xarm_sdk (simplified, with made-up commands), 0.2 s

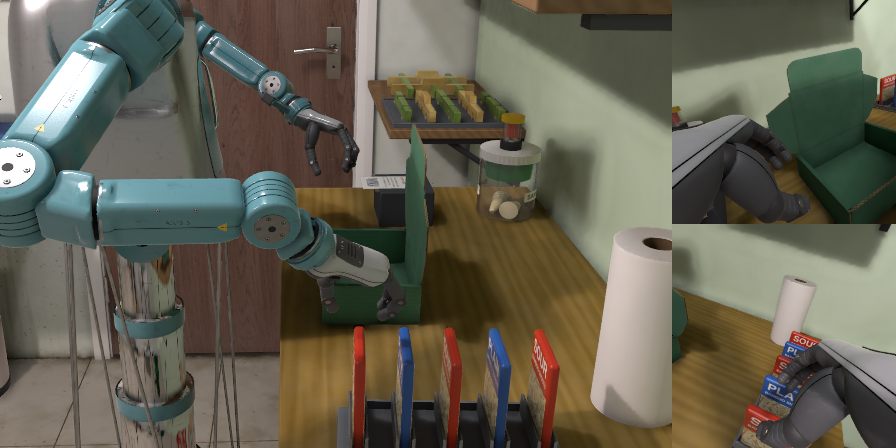R 288 -433 201, 9 42 -90, 98 -22 0, 50, tips 15 14 124, 21 80 125, 4 79 125. L 379 221 182, 0 -57 -82, -93 30 -21, 44, tips 15 -17 125, 21 -76 125, 4 -76 125. Base. Camera 63 -1384 702, 19 91 -37, 98 -20 1
right.set_servo_cartesian([288.0, -432.6, 201.2, -179.9, -25.8, 77.2])
right.set_gripper_position(444)
right.move_thumb(15.4, 14.3, 124.3)
right.move_index(21.1, 79.7, 125.5)
right.move_middle(4.2, 79.2, 125.1)
left.set_servo_cartesian([379.1, 221.0, 182.1, -165.8, -31.7, -115.4])
left.set_gripper_position(388)
left.move_thumb(15.1, -17.1, 124.5)
left.move_index(21.0, -75.8, 125.5)
left.move_middle(4.2, -76.1, 125.2)
base.move(0.0, 0.0, 0.0)

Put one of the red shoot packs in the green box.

right.set_servo_cartesian([287.5, -432.9, 201.5, -179.9, -25.8, 77.2])
right.set_gripper_position(447)
right.move_thumb(15.5, 14.0, 124.3)
right.move_index(21.5, 79.7, 125.5)
left.set_servo_cartesian([378.6, 221.0, 182.4, -165.8, -31.7, -115.4])
left.move_thumb(15.5, -17.3, 124.2)
left.move_index(21.0, -76.0, 125.5)
left.move_middle(4.2, -76.1, 125.4)
